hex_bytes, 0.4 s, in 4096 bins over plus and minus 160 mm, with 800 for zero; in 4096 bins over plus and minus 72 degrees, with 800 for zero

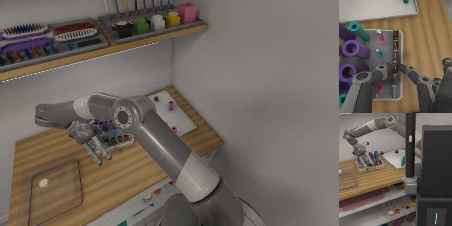R -337 701 423, 45 88 13, 30 -2 -95, 14, tips 0 -20 176, 30 119 161, 0 17 179, -30 116 164. Base. Camera 779, 0 75 66, 100 0 0

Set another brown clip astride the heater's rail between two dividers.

800800800800800800E128007D680680080080080083D8108007C9843800800800
